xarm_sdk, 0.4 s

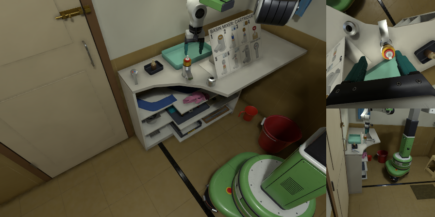R 671 22 983, 0 1 -100, 51 86 1, 72. Base. Camera 6 673 1587, 54 -35 -77, -58 -81 -4
arm.set_servo_cartesian([671.0, 21.6, 982.7, 179.6, -0.2, 149.2])
arm.set_gripper_position(653)
base.move(0.0, 0.0, 0.0)

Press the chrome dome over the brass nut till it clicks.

arm.set_servo_cartesian([587.4, -13.5, 966.8, 179.5, 0.0, 140.0])
base.move(0.0, -0.1, 0.0)
